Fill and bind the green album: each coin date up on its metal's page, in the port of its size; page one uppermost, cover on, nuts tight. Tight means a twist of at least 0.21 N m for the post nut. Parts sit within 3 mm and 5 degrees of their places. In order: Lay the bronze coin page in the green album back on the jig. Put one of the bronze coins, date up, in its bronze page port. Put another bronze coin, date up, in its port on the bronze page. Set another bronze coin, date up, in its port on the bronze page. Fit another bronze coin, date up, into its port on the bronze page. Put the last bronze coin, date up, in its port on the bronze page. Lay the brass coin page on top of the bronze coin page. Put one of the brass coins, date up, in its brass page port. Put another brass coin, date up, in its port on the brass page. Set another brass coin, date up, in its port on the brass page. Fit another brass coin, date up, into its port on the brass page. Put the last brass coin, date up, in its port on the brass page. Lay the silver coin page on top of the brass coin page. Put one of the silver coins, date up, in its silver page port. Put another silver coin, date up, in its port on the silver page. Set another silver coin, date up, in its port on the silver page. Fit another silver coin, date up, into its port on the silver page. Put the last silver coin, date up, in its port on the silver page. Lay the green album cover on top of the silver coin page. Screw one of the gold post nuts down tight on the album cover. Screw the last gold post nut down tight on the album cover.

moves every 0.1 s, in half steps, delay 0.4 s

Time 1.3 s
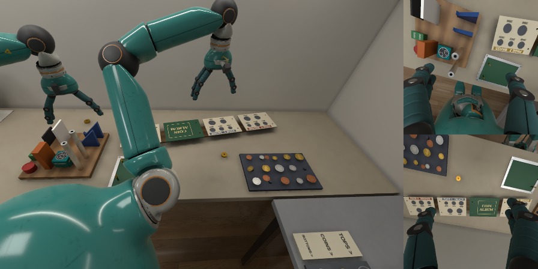C543 R516583393500600499405500469126t500425646i512574647m488574647e451548365 L398600376500600501595500531126t500575645i512426647m488426647e337556334

hold
B500498500
B500494499
B499489498
B499483498
B499478497
B499473496
B498470496
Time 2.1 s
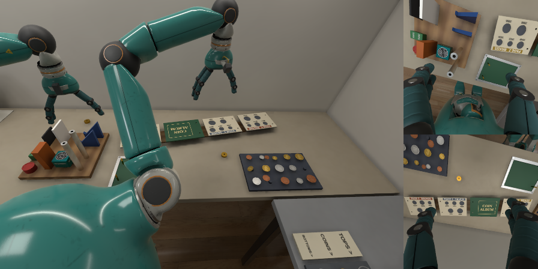C543 R517583394500600499405500469126t500425646i512574647m488574647e452548365 L399600376500600501595499531126t500575645i512426647m488426647e338556334

B498467496
B498465495
B498463494
B498463495
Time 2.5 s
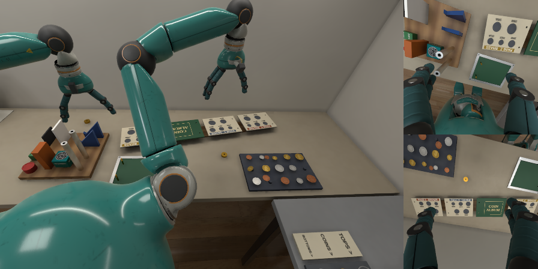C543 R528583396500600499405500470126t500425646i512574647m488574647e461548368 L410600379500600501595500530126t500575645i512426647m488426647e347556337

B498464495
B498466495
B498469495
B498472496
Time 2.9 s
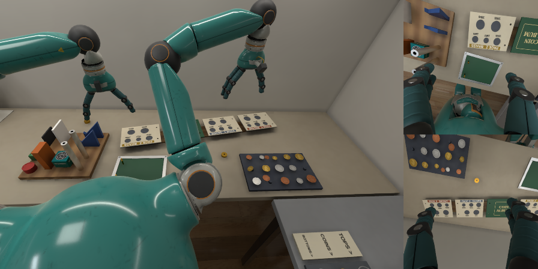C543 R545583398500600499404500472126t500425646i512574647m488574647e477548371 L426600384500600500596500528126t500575645i512426647m488426647e363556342

B499476497
B499481498
B499487498
B500492499
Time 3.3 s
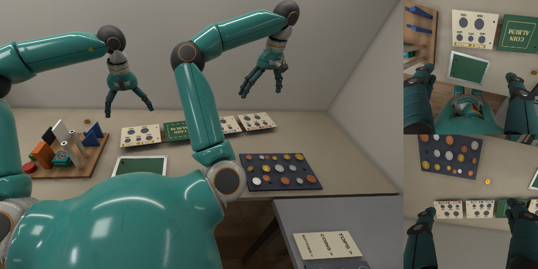C543 R561583400500600499404500473126t500425646i512574647m488574647e493548374 L442600387500600500596500527126t500575645i512426647m488426647e378556347

hold
hold
hold
hold
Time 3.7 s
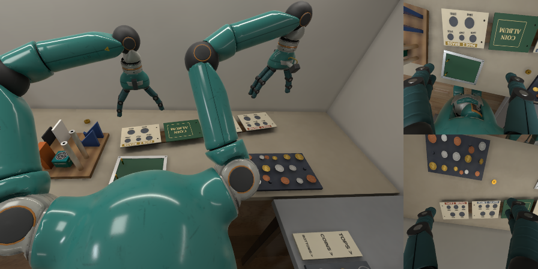C543 R569583401500600499404500474126t500425646i512574647m488574647e502548376 L450600389500600500596500526126t500575645i512426647m488426647e387556350

hold
hold
hold
hold
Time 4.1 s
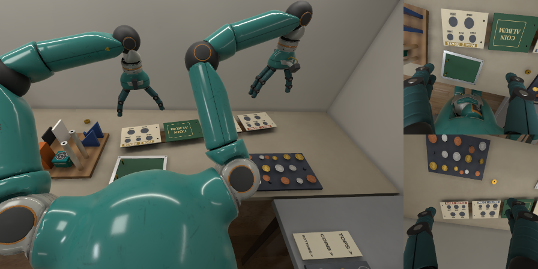C543 R568583401500600499404500474126t500425646i512574647m488574647e503548376 L450600389500600500596500526126t500575645i512426647m488426647e388556350

Rt500497499i500503499m500503499
Rt500489493i500511494m500511494
Rt500480487i500521488m500521488
Rt500477482i500524484m500524484
Rt500483486i500519487m500519487
hold
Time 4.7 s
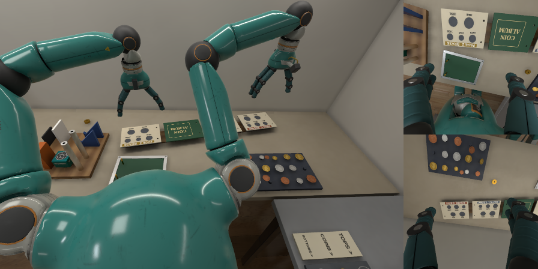C543 R569583401500600499404500474126t500424645i512574647m488574647e503548376 L450600389500600500596500526126t500575645i512426647m488426647e388556350

hold
hold
hold
Lt500503499i500497499m500497499
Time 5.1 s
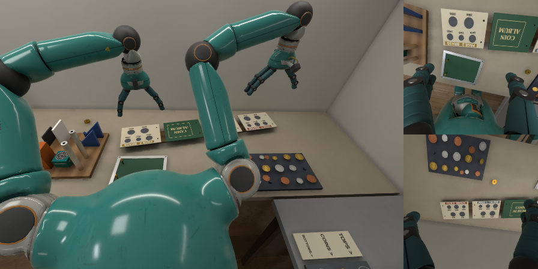C543 R569583401500600499404500474126t500401629i512598632m488598632e503548376 L450600389500600500596500526126t500575645i512426647m488426647e388556350

Lt500511494i500489495m500489495
Lt500520487i500479488m500480488
Lt500522482i500476484m500476484
Lt500517485i500482486m500481486
Li500490492
hold
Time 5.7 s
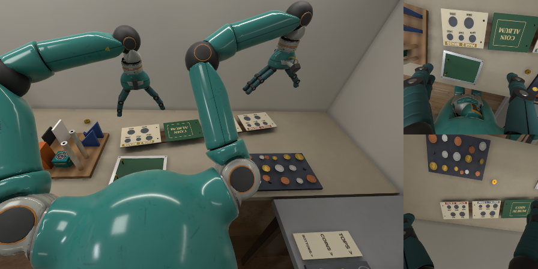C543 R569583401500600499404500474126t500398626i512602629m488602629e503548376 L450600389500600500596500526126t500579644i512422645m488422645e388556350

Lt500501499m500499499
Rt500502501i500498501m500498501 Lt500499501i500502501m500502501
R516498494493504492500t500510509i500489507m500489507 L494498502t500490509i500512507m500511507
R537496484486510483500t500512510i500487508m500487508 L485496505t500488510i500513508m500513508
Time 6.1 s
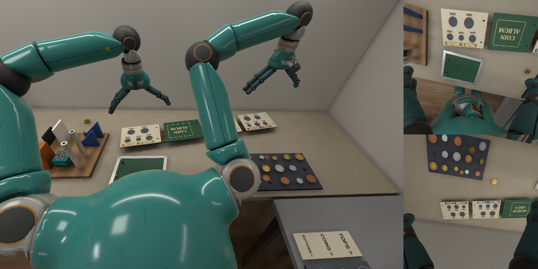C543 R569583401500600499404500474126t500398626i512602629m488602629e503548376 L450600389500600500596500526126t500601626i512399630m488399630e388556350

R559492473474516473500t500512510i500489507m500489507 L467498510t500489509i500511507m500511507
R572484464464520462500t500506504i500491505m500491505 L448500516t500497502i500503501m500503502
R577470457456524456500t500505503 L426500522i500502501m500501501
R573458453450526451500i500495503m500495503 L410500528t500497502i500503502m500503502
